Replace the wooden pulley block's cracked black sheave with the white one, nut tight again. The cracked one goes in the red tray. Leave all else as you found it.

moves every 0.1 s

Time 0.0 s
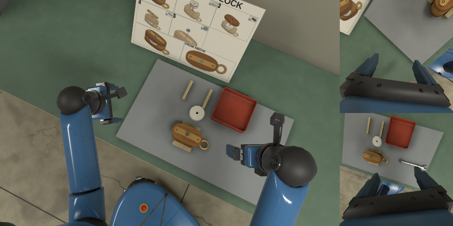C576 R556681272492597525600507502094e541653185 L459707312526593525512523403094e457660219

R500500500500500500486 L500500500500500500460
R501505494503497501500 L504500498501507502460
R501512484508493503500 L510500494504517505460
R503521472513490505500 L517500490507529509500
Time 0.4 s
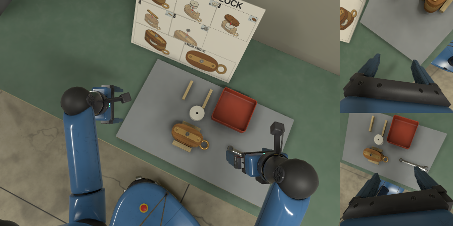C576 R556685267487594532599510510091e541656179 L462708311525594524492526404078e457660218

R504527463518486506500 L524500486509540512460
R504530459521485505500 L528501484509546513460
R504531458522485504500 L529501484509549513473
R504531459522486504500 L528501486509550513500
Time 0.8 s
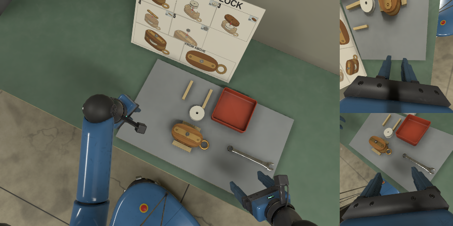C576 R558698249470578555593510536080e534661153 L475708304521595521426530439030e455660213

R504531459522487503500 L527502486508550513500
R503526466519489501500 L528502486508549512500
R502519475515492500500 L529502486507550511500
R501511485509496500500 L528502485506550511500
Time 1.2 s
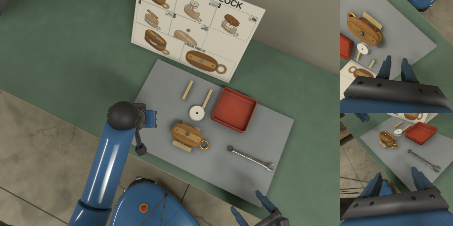C576 R560709235460561568587501550080e524660143 L487709297517597517402515512030e451660212

L528502485506550511500
L529501485506550510500
L529501485505551509500
L528501485505551509500
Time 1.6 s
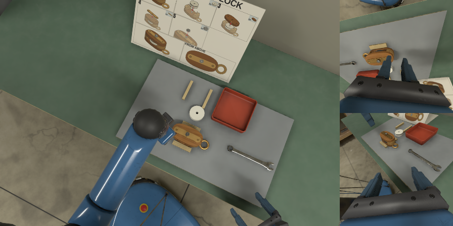C576 R560709235460560569586500550080e523660143 L500709291514598514439497579030e449660215

L527502485504551509500
L528502485504551508500
L529501485503551507500
L528501485503551507500
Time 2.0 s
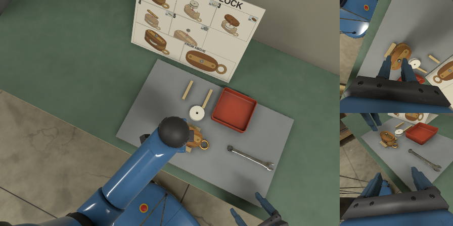C576 R560709235460560569586500550080e523660143 L513710284510599510514488598030e450660221

R501500500501500500500 L528501486503551507500
L528501485502551507500
L528501485501551506500
L528501485500551505500
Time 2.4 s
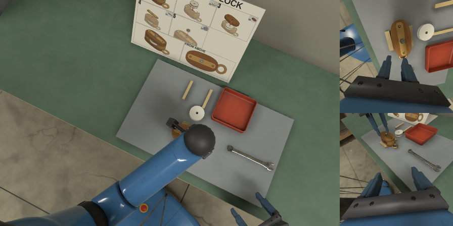C576 R560709235460560569586500550080e523660143 L524711278507600507575490566030e456661227

L529501485500552505500
L529501485500552505500
L528501485500552504500
L527501485499551503500
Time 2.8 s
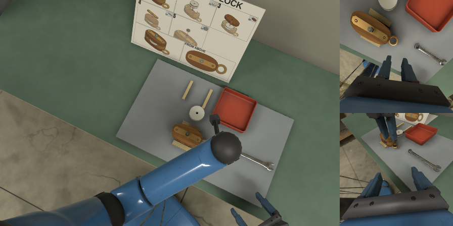C576 R560709235460560569586500550080e523660143 L538712270502600503598498481030e465660232

L527501486498549503500
L523500488499541502500
L516500491499530501500
L509500495499518500500
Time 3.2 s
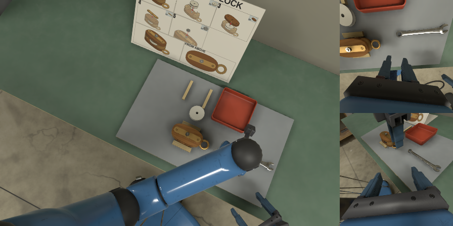C576 R560709235460560569586500550080e523660143 L547712266500600500573500432030e473659234

L503500499499507500500
R499499500 L500500500
hold
hold
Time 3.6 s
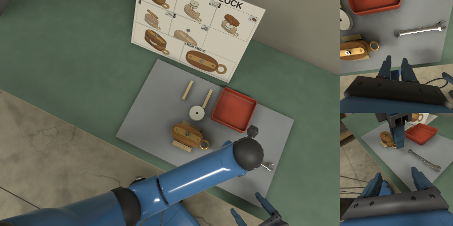C576 R560709235460560569586500550080e523660143 L548712266500600500571500430030e474658235

B501500505
B503501518
B506501535
B508501549
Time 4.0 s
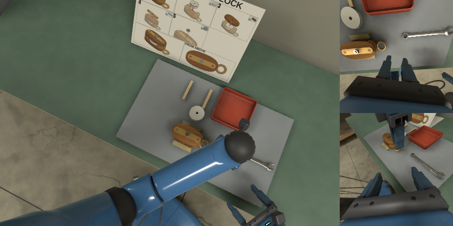C576 R556709242455560566582500557080e526660147 L541712272500600500576500435030e472658235

B509502558
L500500501 B510503562
B510503561
B509502554
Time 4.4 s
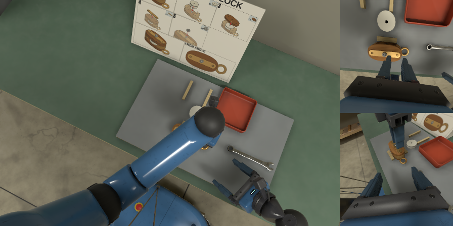C576 R544709259443560556570500571080e532660160 L524712286500600500587500451030e463658237

B506501542
B504500526
hold
hold
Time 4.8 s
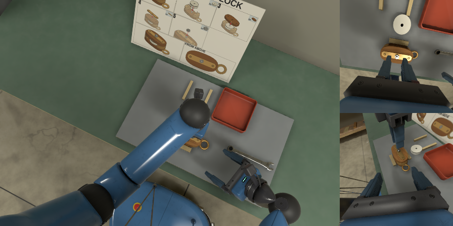C576 R539709264440560552566500576080e534660166 L518712290500600500590500457030e459659236

hold
hold
hold
L499510500500500500496
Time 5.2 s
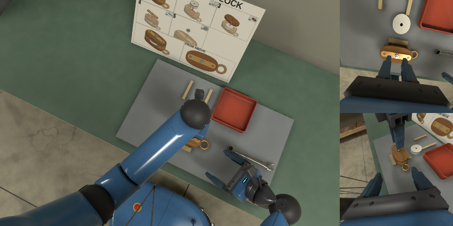C576 R540709264440560553566500575080e534660166 L518712290500600500590500457030e459659236

L499519499
L500519499
L500514499
L500508500
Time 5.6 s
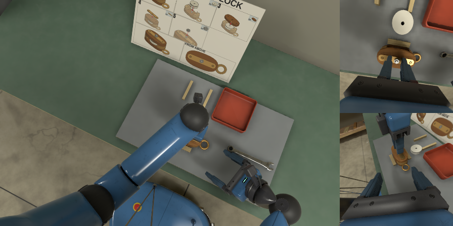C576 R540709264440560553566500575080e534660166 L518720289500600500590500456026e458659236

hold
hold
hold
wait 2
L500499499
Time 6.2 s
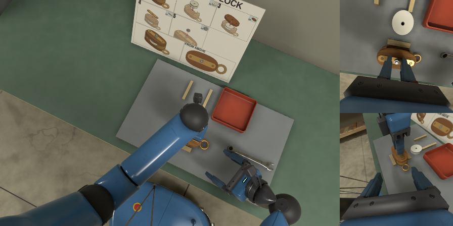C576 R540709264440560553566500575080e534660166 L518720289500600500590500456026e458659236

L500499498500500500474
hold
hold
hold
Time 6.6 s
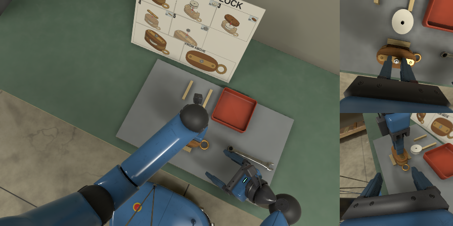C576 R540709264440560553566500575080e534660166 L518720289500600500590500456021e458659236

hold
hold
L500500500500496500500
L500500500500477500500
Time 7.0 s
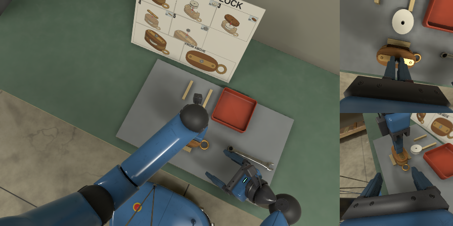C576 R540709264440560553566500575080e534660166 L518720289500600500591500459012e458659236

L500500500500458500500
L500500500500450500500
L500500500500448500500
L499500500500447500500
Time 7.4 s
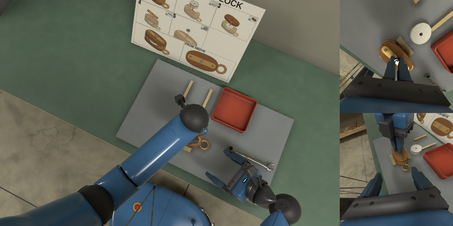C576 R540709264440560553566500575080e534660166 L518720289500600500598500519012e458659236

L499500500500447500500
L499500500500448500500
L500500500500448500500
L500500500500448500500
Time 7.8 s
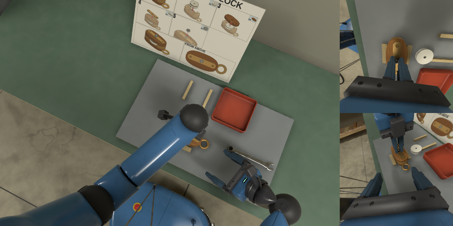C576 R540709264440560553566500575080e534660166 L518720289500600500545500589012e458659236

L500500500500448500500
L499500499500448500500
L499500499500448500500
L500500500500448500500
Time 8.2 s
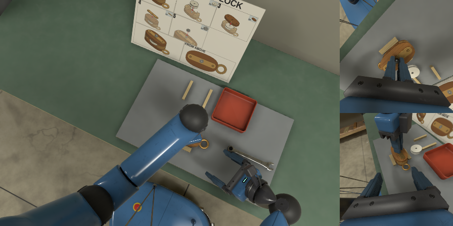C576 R540709264440560553566500575080e534660166 L518720289500600500467500594012e458659236

L500500499500448500500
L500500499500448500500
L500500499499448500500
L501500499499448500500
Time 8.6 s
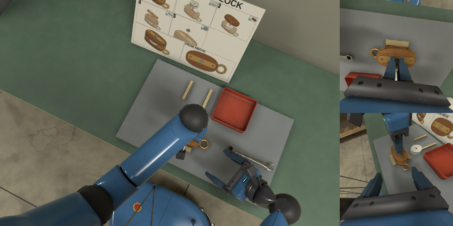C576 R539709264440560553566500575080e534660166 L518720289500600500409500541012e458659236

L500499499500448500500
L500499499500448500500
L500499499500448500500
L501500499500448500500
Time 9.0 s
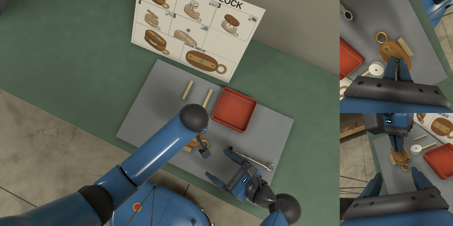C576 R540709264440560553566500575080e534660166 L518720289500600500407500463012e458659236

L501500499500448500500
L501499500500448500500
L501499500500448500500
L501499500500447500500
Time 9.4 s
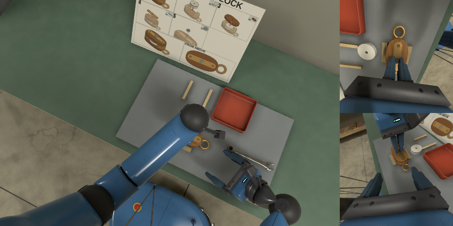C576 R540709264440560553566500575080e534660166 L518720289499600500462500407012e458659236

L500499500500447500500
L500499500500448500500
L500499500501451500510
L500499500501468500500
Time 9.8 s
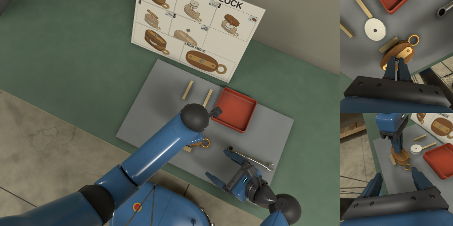C576 R540709264440560553566500575080e534660166 L518720289500600500539500408012e458659236

L500499500500487500500
hold
hold
L499500500500500500500
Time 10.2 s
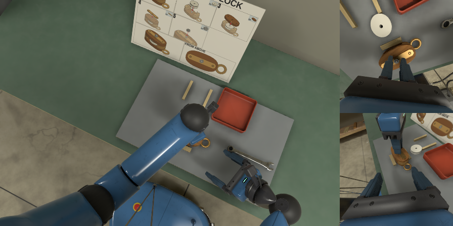C576 R540709264440560553566500575080e534660166 L518720289500600500550500413022e458659236

hold
hold
hold
L500500500500522500500
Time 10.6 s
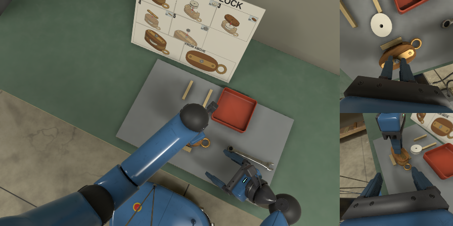C576 R540709264440560553566500575080e534660166 L518720289500600500546500411022e458659236

L500500500500545500500
L500500500500551500500
L500499500500551500500
L500499500500552500500
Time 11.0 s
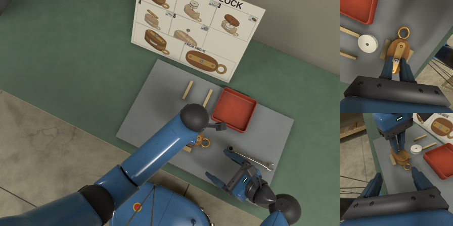C576 R540709264440560553566500575080e534660166 L518720289500600500469500405022e458659236

L500500500500552500500
L500500500500552500500
L500500499500552500500
L500500499500551500500
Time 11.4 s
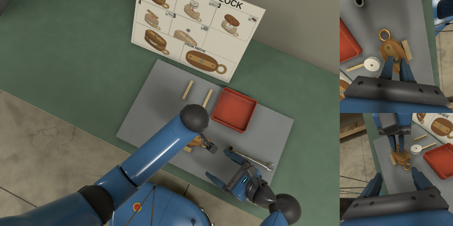C576 R540709264440560553566500575080e534660166 L518720289500600500410500456022e458659236

L500500500500551500500
L500499500500552500500
L500499500500552500500
L500500500500552500500
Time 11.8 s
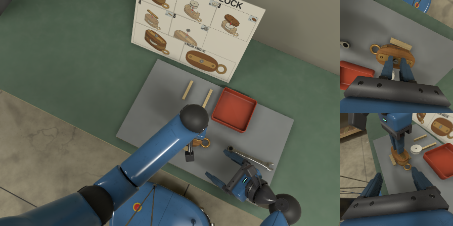C576 R540709264440560553566500575080e534660166 L518720289500600500406500534022e458659236

L500500500500552500500
L500500500500552501500
L500500500500552501500
L500499500500551500500
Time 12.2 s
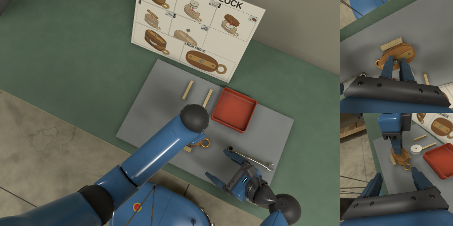C576 R540709264440560553566500575080e534660166 L518720289500600500450500587022e458659236

L500499500500551500500
L500500500500552500500
L500500500500552500500
L500500500500551500500
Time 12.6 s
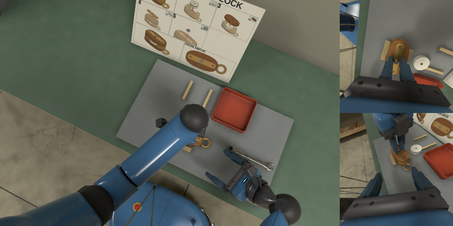C576 R540709264440560553566500575080e534660166 L518720289500600500537500593022e458659236

L500500500500552500500
L500500500500552500500
L500499500500551500500
L500499500500551500500
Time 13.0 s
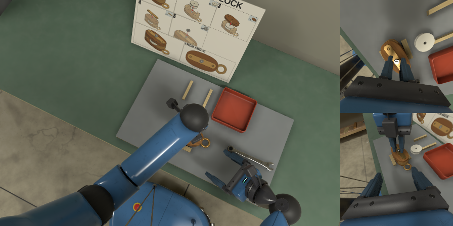C576 R540709264440560553566500575080e534660166 L518720289500600500592500539022e458659236

L500500500500549500478
L499500500500532500500
L500500500500513500500
hold
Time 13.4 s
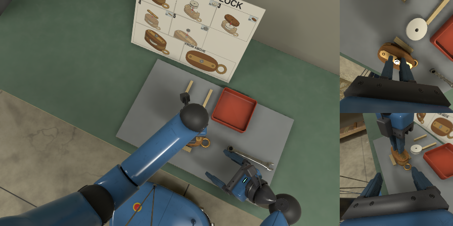C576 R540709264440560553566500575080e534660166 L518720289500600500600500500014e458659236

hold
L499500499500500500500
hold
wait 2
L499500499500478500500
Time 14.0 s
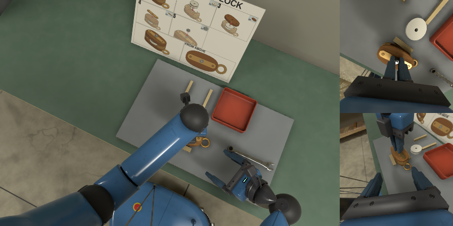C576 R540709264440560553566500575080e534660166 L518720289500600500600500504012e458659236

L499500499500455500500
L499500499500449500500
L499500500500448500500
L499500500500447500500
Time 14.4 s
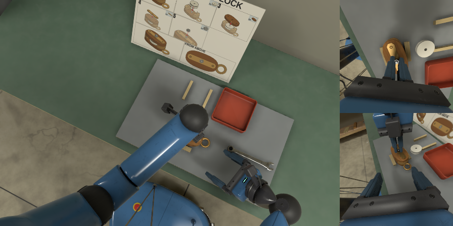C576 R540709264440560553566500575080e534660166 L518720289501600500568499574012e458659236

L499500500500448500500
L499500500500448500500
L499500500499448500500
L499500500499448501500
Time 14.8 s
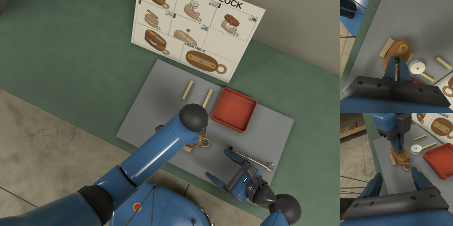C576 R540709264440560553566500575080e534660166 L518720289501600500494500600012e458659236

L500500499500449501500
L499499499500448500500
L499499500500448500500
L499500500500448500500
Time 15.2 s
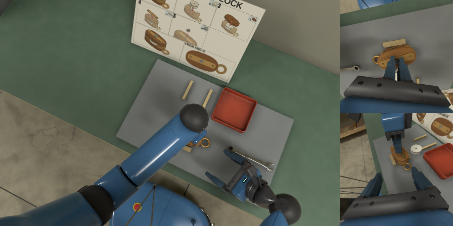C576 R540709264440560553566500575080e534660166 L518720289500600500424500565012e458659236

L500500500500449500500
L500499500500449500500
L499499500500448500500
L499499500500448500500
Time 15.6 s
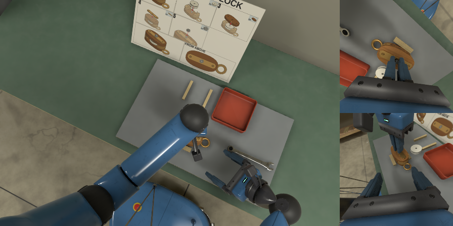C576 R540709264440560553566500575080e534660166 L518720289500600500400500491012e458659236

L499499500500448500500
L499499500500448500500
L499499500500448500500
L499499500500448500500
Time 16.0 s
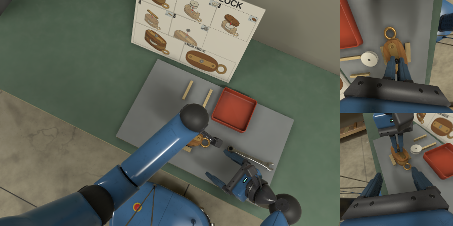C576 R540709264440560553566500575080e534660166 L518720289500600500430500429012e458659236

L499499499500448500500
L499499499500448500500
L499499499499449500500
L499499500499449500500
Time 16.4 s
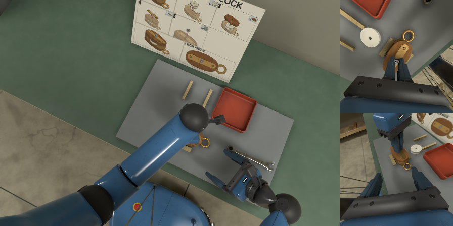C576 R540709264440560553566500575080e534660166 L518720289501600500502500400012e458659236

L499499499500451501510
L499500499500468501500
L499500499500487500500
hold
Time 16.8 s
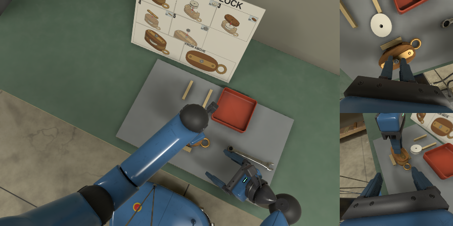C576 R540709264440560553566500575080e534660166 L518720289500600500550500413022e458659236

L500499500
hold
hold
hold
hold
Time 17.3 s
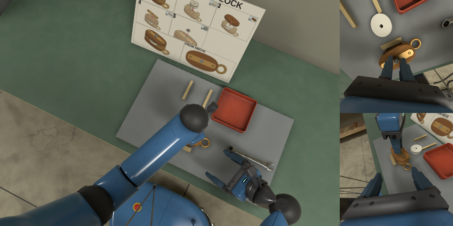C576 R540709264440560553566500575080e534660166 L518720289500600500550500413022e458659236

L500500500500522500500
L500500500500544500500
L500499500500551500500
L500499500500552500500
